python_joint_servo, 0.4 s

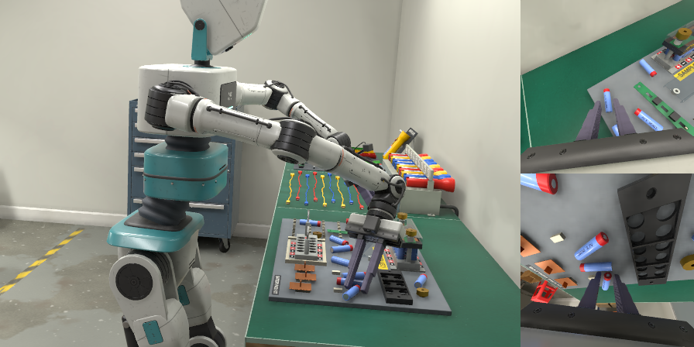R joints 82 11 -113 51 82 -101 -26, 518 -267 30, -24 -57 -79, 93 -38 0, 29. L joints 88 66 -114 97 70 -28 23, 580 333 58, 58 -22 -79, -35 -94 0, 29. Torso joints 379. Base. Camera 495 -1704 554, -14 97 -19, 99 16 5
right.servo_j([1.427, 0.188, -1.965, 0.885, 1.434, -1.755, -0.458])
right.gripper.move(0.029)
left.servo_j([1.544, 1.152, -1.993, 1.699, 1.226, -0.492, 0.409])
left.gripper.move(0.029)
torso.move(0.379)
base.move(0.000, 0.000, 0.000)

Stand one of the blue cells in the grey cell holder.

right.servo_j([1.427, 0.187, -1.964, 0.883, 1.434, -1.755, -0.458])
right.gripper.move(0.000)
